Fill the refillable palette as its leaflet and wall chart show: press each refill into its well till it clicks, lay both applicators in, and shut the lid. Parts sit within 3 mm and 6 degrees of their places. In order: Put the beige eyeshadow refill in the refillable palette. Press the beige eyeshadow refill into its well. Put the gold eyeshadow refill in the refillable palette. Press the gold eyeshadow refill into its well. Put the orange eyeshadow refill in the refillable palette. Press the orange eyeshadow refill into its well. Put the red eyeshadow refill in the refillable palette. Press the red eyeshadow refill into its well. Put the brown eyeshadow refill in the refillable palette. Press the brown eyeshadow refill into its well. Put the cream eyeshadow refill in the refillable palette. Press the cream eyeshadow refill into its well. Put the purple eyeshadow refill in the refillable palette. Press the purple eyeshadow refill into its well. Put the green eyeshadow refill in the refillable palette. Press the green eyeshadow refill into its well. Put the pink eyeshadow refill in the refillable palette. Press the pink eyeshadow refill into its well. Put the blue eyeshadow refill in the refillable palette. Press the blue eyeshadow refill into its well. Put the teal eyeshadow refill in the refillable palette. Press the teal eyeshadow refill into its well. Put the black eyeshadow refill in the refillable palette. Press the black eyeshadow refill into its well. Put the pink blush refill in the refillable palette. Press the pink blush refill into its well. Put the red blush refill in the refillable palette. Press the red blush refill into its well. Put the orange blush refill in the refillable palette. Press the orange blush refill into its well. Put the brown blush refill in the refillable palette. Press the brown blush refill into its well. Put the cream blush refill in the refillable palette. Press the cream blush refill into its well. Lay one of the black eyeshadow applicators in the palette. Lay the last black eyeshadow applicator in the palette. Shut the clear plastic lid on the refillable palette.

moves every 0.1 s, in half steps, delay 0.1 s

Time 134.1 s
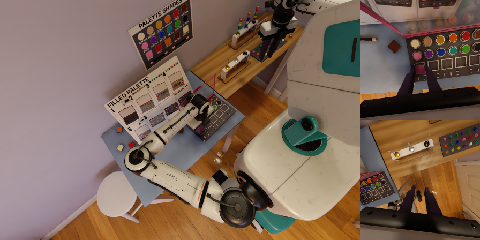C564 R582660402500600500597500523030e652614384 L501707332500600500573500568031e450633277

L502514499
L500510500
L500506500
L500504500500500500514
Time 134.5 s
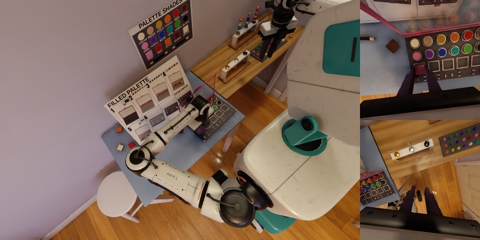C564 R582660402500600500597500523030e652614384 L501709332500600500573500568031e450635277

L500502500500500500505
L500500500
hold
hold
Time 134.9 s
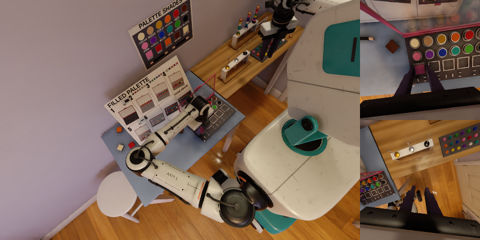C564 R582660402500600500597500523030e652614384 L501710332500600500573500568036e450635277

hold
hold
L500494500
L502490503
L513492513
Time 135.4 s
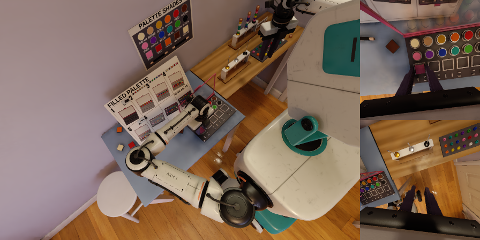C564 R582660402500600500597500523030e652614384 L501709332500600500573500568036e450634277

L524498520
L520504518
L513508513
L506510505
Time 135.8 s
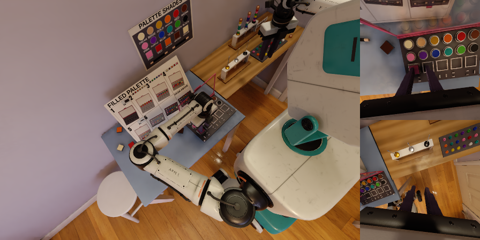C564 R582660402500600500597500523030e652614384 L505709336500600500573500568036e453635282

L501512502
hold
hold
hold
L500492500
